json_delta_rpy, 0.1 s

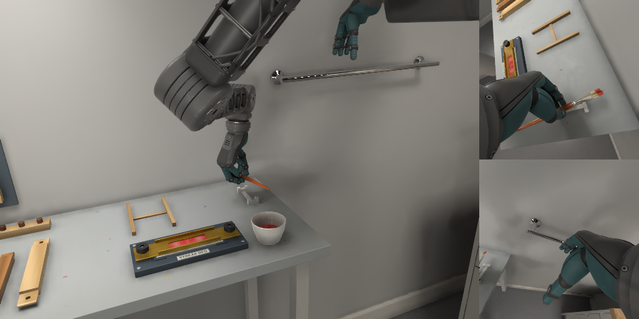R 409 -23 394, 6 12 -99, 97 -24 3, 96, tips 15 -12 123, 21 106 124, 4 106 125, -13 107 122. L 469 253 78, 14 -47 -87, 26 -83 49, 6, tips 15 -34 124, 24 -55 126, 6 -57 125, -10 -43 56. Camera -428 551 477, 89 -29 -35, -33 -94 -5

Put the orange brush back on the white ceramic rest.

{"left": {"position": {"x": 5.9, "y": -3.3, "z": -5.1}, "rotation": {"roll": 2.1, "pitch": 0.4, "yaw": -2.2}, "grip": 0.00}}
